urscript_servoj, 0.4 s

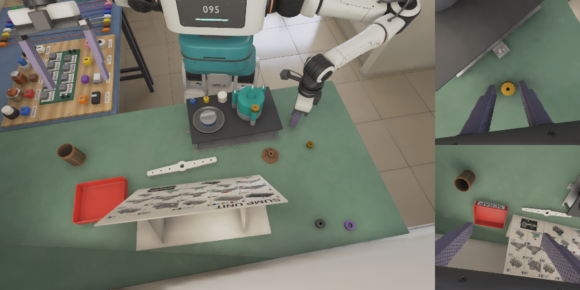R joints 151 75 -112 117 -72 91 -154, 418 -320 1124, 46 14 -88, -30 95 0, 128. L joints 80 82 -90 136 -98 84 -51, 300 315 824, 0 0 -100, -96 26 0, 43. Torso joints 304. Base. Camera 800 94 1572, -44 -7 -90, -9 100 -3
servoj([2.6330, 1.3111, -1.9485, 2.0364, -1.2520, 1.5799, -2.6951]) # right
rq_move(0) # right
servoj([1.3923, 1.4342, -1.5742, 2.3769, -1.7166, 1.4667, -0.8885]) # left
rq_move(169) # left
set_torso([0.304])
set_base([0.000, 0.000, 0.0000])

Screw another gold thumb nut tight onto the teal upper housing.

servoj([1.3711, 1.4360, -1.5871, 2.3746, -1.7447, 1.4400, -0.8882]) # left
set_base([0.000, 0.000, -0.0002])
